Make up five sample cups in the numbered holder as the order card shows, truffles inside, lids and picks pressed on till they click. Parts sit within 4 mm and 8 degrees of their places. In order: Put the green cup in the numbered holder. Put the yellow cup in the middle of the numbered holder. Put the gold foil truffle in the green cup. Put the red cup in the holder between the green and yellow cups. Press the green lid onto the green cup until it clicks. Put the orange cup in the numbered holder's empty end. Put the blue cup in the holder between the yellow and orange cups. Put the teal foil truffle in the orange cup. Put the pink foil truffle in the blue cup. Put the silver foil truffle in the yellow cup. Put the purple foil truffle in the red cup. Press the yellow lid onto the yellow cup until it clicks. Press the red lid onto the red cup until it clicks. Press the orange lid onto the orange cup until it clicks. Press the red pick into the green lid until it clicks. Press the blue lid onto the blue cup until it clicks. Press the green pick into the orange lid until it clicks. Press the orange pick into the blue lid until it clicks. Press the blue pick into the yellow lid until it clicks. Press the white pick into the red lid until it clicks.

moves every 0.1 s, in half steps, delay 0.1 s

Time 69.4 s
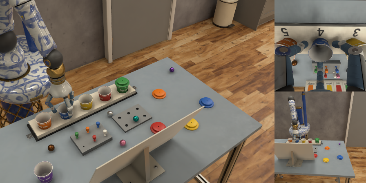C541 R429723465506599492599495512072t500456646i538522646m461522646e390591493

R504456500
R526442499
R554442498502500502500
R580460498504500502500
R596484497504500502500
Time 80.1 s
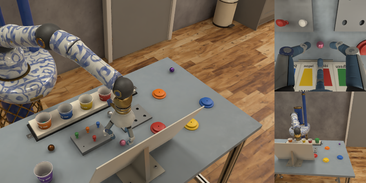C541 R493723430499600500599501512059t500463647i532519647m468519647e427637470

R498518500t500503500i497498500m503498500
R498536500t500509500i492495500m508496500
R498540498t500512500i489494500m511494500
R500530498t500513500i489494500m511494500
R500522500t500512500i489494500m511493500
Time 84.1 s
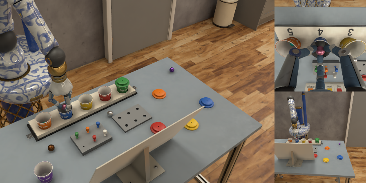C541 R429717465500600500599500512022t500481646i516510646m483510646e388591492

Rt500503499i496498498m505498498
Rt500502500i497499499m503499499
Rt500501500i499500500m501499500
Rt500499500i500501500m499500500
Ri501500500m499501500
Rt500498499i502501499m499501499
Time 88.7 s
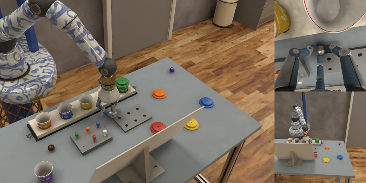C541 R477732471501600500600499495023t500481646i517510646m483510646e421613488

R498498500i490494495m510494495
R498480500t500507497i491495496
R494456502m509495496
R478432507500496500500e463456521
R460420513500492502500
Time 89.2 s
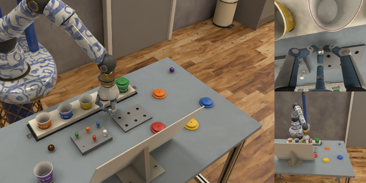C541 R476726471501600500600499495021t500482646i516509645m485509645e419611489

R444418516500490502500
R431428518500488502500
R419458524500486500500
R415486528500484502500
R425504522500486502500
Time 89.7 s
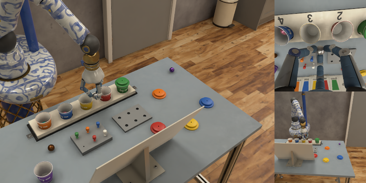C541 R461710476501600500600499504021t500482646i516509645m485509645e402596496

R446510516500490502500
R472510509
R490504504502498502500
hold
hold
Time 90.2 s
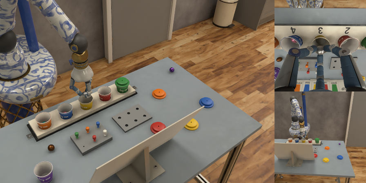C541 R449712480500600500599500512021t500482646i516509645m485509645e395592498

R502514498t500506498i493496497m507495497
R504528498t500504499i494497498m506496498
R502528498t500503499i496498498m504497498
R500520500m504498498
Rt500502499i497499499m503498499
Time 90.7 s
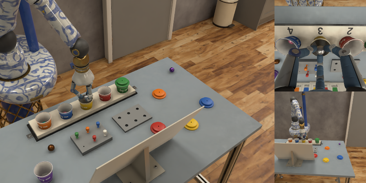C541 R450717479500600500599500512021t500481646i516510646m484508646e398594496

Ri498499499
R500500500m503499499
Rt500502499
Rt500501499i499499499m502499499
Rt500501500i499500500m500499500
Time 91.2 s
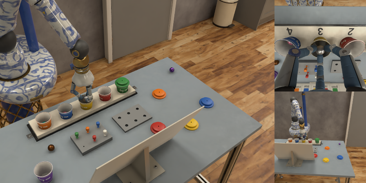C541 R450717479500600500599500512022t500481646i517510646m484509646e399594496

Rt500499500i500501500m499500500
Rt500499500i501501500m499500500
Rt500498500i502501500m498501500
Rt500498500
Rt500498500m497502500
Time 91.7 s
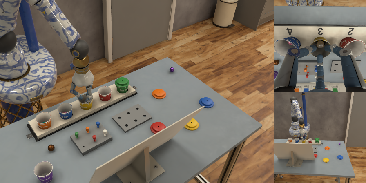C541 R450717479500600500599500512026t500479646i518511646m482510646e399594496

hold
Rt500499500i501500500
hold
R500498500
hold
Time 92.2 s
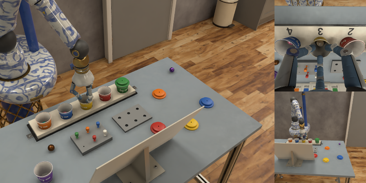C541 R450717479500600500599500512030t500477646i520511646m480511646e399594496

hold
hold
R500484500t500499500m500501500
R500470500i501501500
R498462500
R500464500
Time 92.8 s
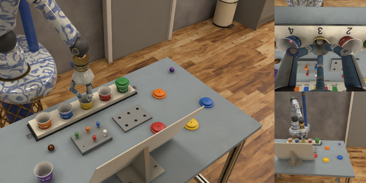C541 R450714480500600500599500512031t500476646i520512646m480512646e396593497

R500478500
R500492500
hold
hold
hold
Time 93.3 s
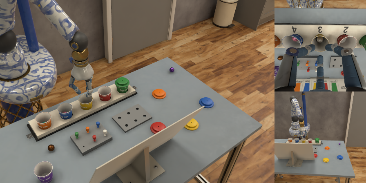C541 R450709480500600500599500512032t500476646i521512646m480512646e393591498

B500502500
B500506500
B500511500
B500516500
B500521500
B500525500
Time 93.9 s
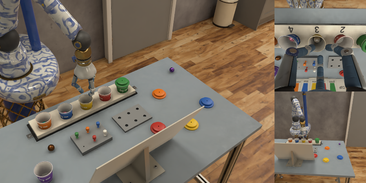C541 R453709482500600500599500512032t500476646i521512646m480512646e397591501

B499530500
B499534500
B500537500
B500540500
R500500498 B499543500
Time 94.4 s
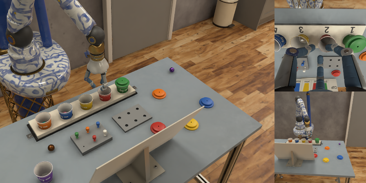C541 R466709492500600500599500512032t500476646i521512646m480512646e410591511

B499546500
B500548500
B500550500
B499551500
B499553499
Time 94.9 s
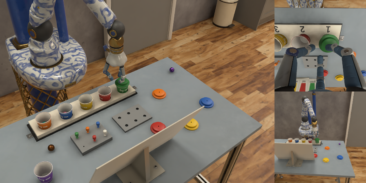C541 R486709506500600500599500512032t500476646i521512646m480512646e430591525

B500553499
B500553500
B499552500
B499551500
B500550500
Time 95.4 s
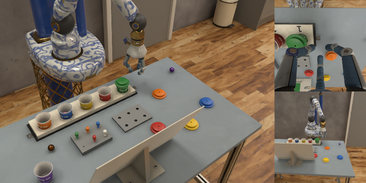C541 R508709523500600500599500512032t500476646i521512646m480512646e452591542

B500548500
B499546500
B499543500
B500541500
B500537500
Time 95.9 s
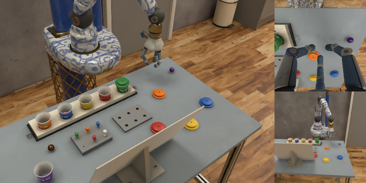C541 R528709538500600500599500512032t500476646i521512646m480512646e472591557

B500534500
B499530500
B499525500
B500520500
B500516500
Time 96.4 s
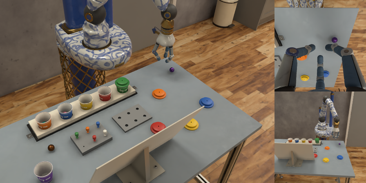C541 R542709548500600500599500512032t500476646i521512646m480512646e486591567

B500512500
B500507500
hold
hold
hold
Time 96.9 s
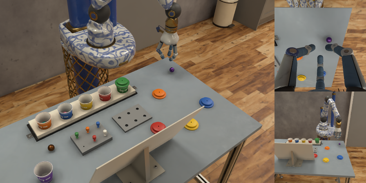C541 R546709551500600500599500512032t500476646i521512646m480512646e490591570

hold
R516490508t500495500i504502500m495503500
R529490519t500489500i509505500m490505500
R535528523t500488500i511506500m489506500
R533570521
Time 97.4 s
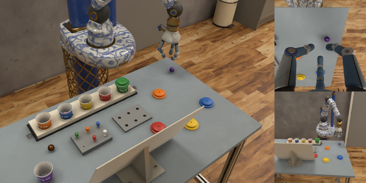C541 R549708553500600500599500512040t500471646i524514646m476514646e491592571

R526578517
R518560513
R508532506
R502510502
hold
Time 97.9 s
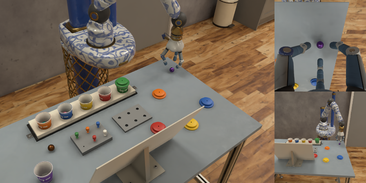C541 R555723557499600500599501512058t500463646i532519646m468518647e504599568

hold
R500518498t500505500i496498500m505497500
R498538496t500510500i491495500m510495500
R498540498t500511500i490494500m510494500
R498532500t500511500i490494500m510494500
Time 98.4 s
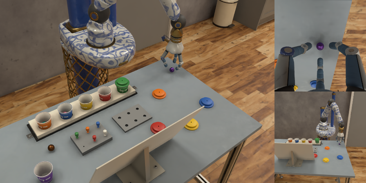C541 R555727556500600500599500512050t500468646i529517646m472516647e506601567

R500522500t500511500i490494500m510494500
R500514500t500501500i498499499m503498499
R500506500t500505498i493496497m507496497
Rt500499500i497498500m501500500
Rt500499501i501500501m499501501
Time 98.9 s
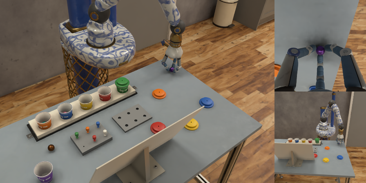C541 R555733556500600500599500512026t500479646i518511645m483510646e509604566

Rt500501500i499500500m502499499
Rt500505498i494497497m507496497
Rt500504499i496498498m505497498
R500496498t500503499
R494480496i496498498m505497498
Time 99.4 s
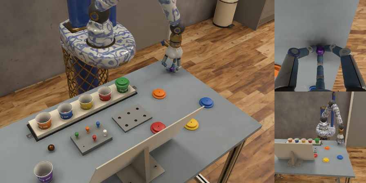C541 R555733556500600500599500512023t500480646i517510646m484509646e509604566

R486460490t500504498i495497497
R465446473m506497497
R443442456
R427446446t500505498i494497498m507496497
R422452444t500506497i493496497m508496496
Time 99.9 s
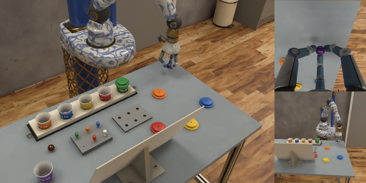C541 R548722551501600500599499512022t500480646i517509645m484509645e499597566

R420458440i492496497
R418462438
R416468438m508495496
R416470438498500502500
R416474438
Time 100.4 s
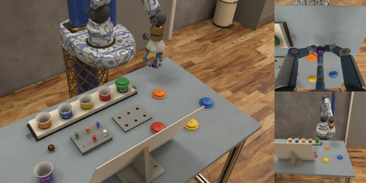C541 R527711536501600501599499512022t500481645i517509645m485509645e481589566

R414480438
R412486435
R412490435
R412494435
R414498436
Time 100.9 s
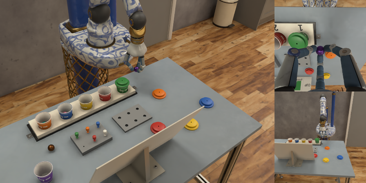C541 R504707520501600500599499512022t500481645i517509645m485509645e470587567

R414506436
R412510434
R414516436
R420522440
R433524452
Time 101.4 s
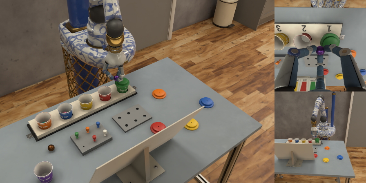C541 R481708503501600500599499512022t500481645i517509645m485509645e466588559

R453520465
R475512481
hold
R500500500500500502500
hold
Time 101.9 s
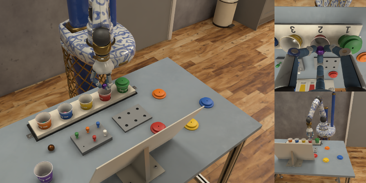C541 R470712495501600500599499512022t500481645i517509645m485509645e464591551

hold
R498514500t500504498i494497497m507496496
R498526500t500503499i495498498m505497497
R500526498t500502499i497499498m504498498
R500518500t500501500i498499499m503499499
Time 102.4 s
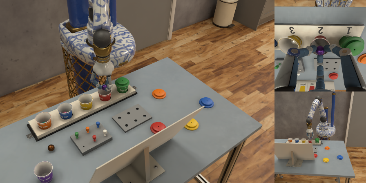C541 R470715495500600500599500512022t500480645i517509645m485509645e465592549

Rm503499499
Rt500501500i498499500m502499500
Ri498500500
hold
Rt500501500i499500500m501499499
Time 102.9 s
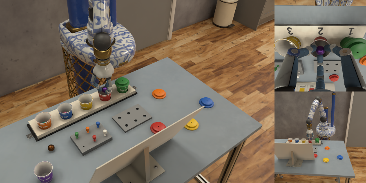C541 R470717495500600500599500512024t500480646i518510646m484509646e465593547

Rt500501500m501500500
Rt500499500i501500500m499500500
Rt500498500m499501500
Rt500498500i502501500m498501500
hold
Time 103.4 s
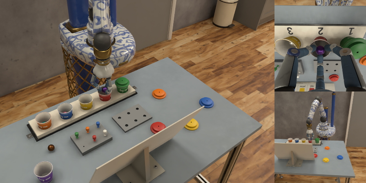C541 R470717495500600500599500512026t500479646i519510646m483510646e465593547

Rt500499500m497502500
Rt500499500
Rt500499500
Rt500499500i501501500
hold
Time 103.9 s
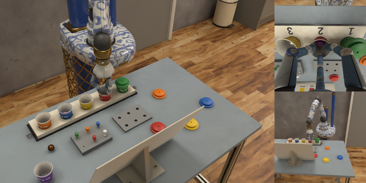C541 R470717495500600500599500512031t500477646i520511646m480512646e465593547

hold
R514486494i499500500
R532476489498498500500t500510496i487493494m513493494
R563478478t500521490i475486485m525486485
R591488469498498498500t500500501i501501501m499500501
R605494465498498496500t500499502i501500502m499500502e545518481
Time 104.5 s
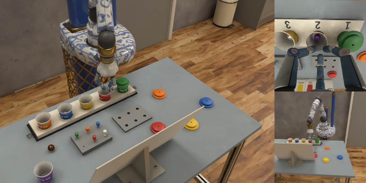C541 R476714493500600499599500513008t500486642i510506641m491506641e467593548

R607496465t500489505i511507507m488507507
R607496465496498496500t500495502
R605498463
R605498465496498496500
R605502463496496496500
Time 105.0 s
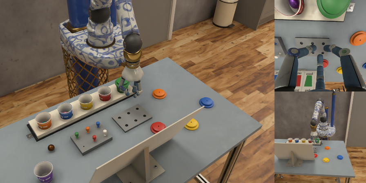C541 R504713483502600498599498514024t500479646i517510646m482510646e479599542

R605508463
R603514465496498498500
R603518465496498496500
R603520465496498496500
R603520463496498496500
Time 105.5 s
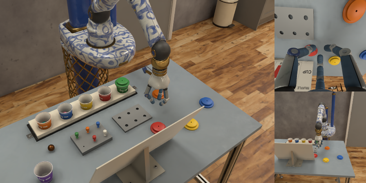C541 R532715473504600496599497517026t500479646i518510646m482510646e493611535

R605520463496498496500
R603520463496498496500
R599520465496498496500
R581516470496498496500
R559512478
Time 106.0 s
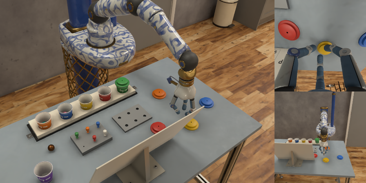C541 R559720463505600494598496519026t500479646i518510646m482510646e508633527

R530506487
R510502494
R500498498498500498500
hold
R500500498
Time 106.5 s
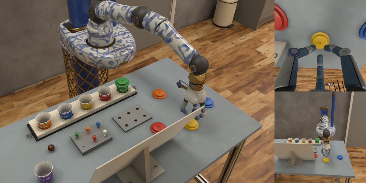C541 R567722460507600493598495519026t500479646i518510646m482510646e512643525

hold
hold
R498516500
R498532500
R500536500
